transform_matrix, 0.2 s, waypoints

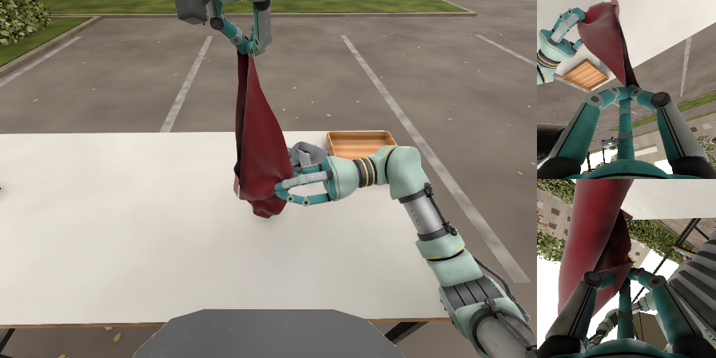R 459 -31 1014, -13 98 -15, -99 -13 2, 0, tips 0 -7 148, 1 7 148, -8 1 149. L 500 26 1278, 47 0 -88, -1 100 0, 0, tips 0 8 148, 4 -2 145, -6 -6 149. Base. Head 0 45. Camera 107 -1 1397, 71 0 -71, 0 -100 0
right matrix: 0.005 -0.991 -0.130 0.459 -0.156 -0.129 0.979 -0.031 -0.988 0.015 -0.155 1.014; gripper: 0.000; thumb: 0.000 -0.007 0.148; index: 0.001 0.007 0.148; middle: -0.008 0.001 0.149
left matrix: -0.882 -0.006 0.472 0.500 -0.006 1.000 0.000 0.026 -0.472 -0.003 -0.882 1.278; gripper: 0.000; thumb: 0.000 0.008 0.148; index: 0.004 -0.002 0.145; middle: -0.006 -0.006 0.149
base: 0.000 0.000 0.000
head: 0.002 0.784

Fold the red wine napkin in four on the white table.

right matrix: -0.016 -0.997 -0.073 0.455 -0.249 -0.066 0.966 -0.039 -0.968 0.034 -0.247 1.022; gripper: 0.008; thumb: 0.000 0.008 0.140; index: -0.013 -0.008 0.136; middle: 0.012 -0.007 0.137
left matrix: -0.894 -0.007 0.448 0.513 -0.007 1.000 0.002 0.036 -0.448 -0.002 -0.894 1.274; gripper: 0.012; thumb: 0.000 -0.010 0.138; index: -0.013 0.007 0.134; middle: 0.015 0.008 0.133
head: 0.003 0.784
